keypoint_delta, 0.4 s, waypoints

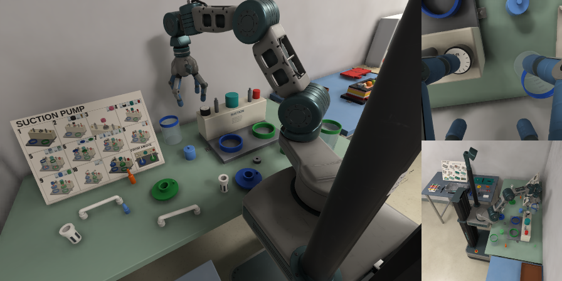R -118 326 767, 0 100 0, -89 0 46, 108, tips 0 -64 157, 63 0 158, 0 63 158, -63 0 158. Base. Camera 534, -5 59 81, 100 9 0

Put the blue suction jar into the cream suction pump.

R464519496516499588485500411t500500500i500500500m500500500r500500500 B500500500
